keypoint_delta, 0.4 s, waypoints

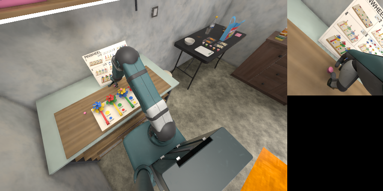R -275 730 601, 0 100 0, -59 0 81, 11, tips 17 29 107, 17 66 108, 6 44 74. Base. Camera 752, 0 84 55, 100 0 0

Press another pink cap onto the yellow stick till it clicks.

R494512495498500504503500497t500500500i500500500m500500499 B500500500
